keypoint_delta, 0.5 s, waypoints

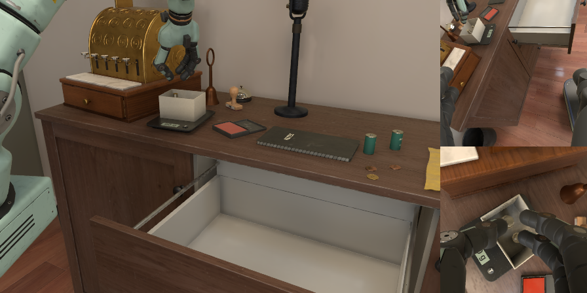R -128 242 1122, -14 88 46, 83 -14 53, 14, tips 0 -19 176, 15 17 178, -15 17 178. L -591 105 869, 75 65 13, -10 30 -95, 152, tips 0 92 177, 15 -91 178, -15 -91 178. Camera 645, 0 39 92, 100 0 0

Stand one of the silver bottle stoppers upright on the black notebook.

R482544531512513472514509484t500500500i500501500m500501500 L500500500
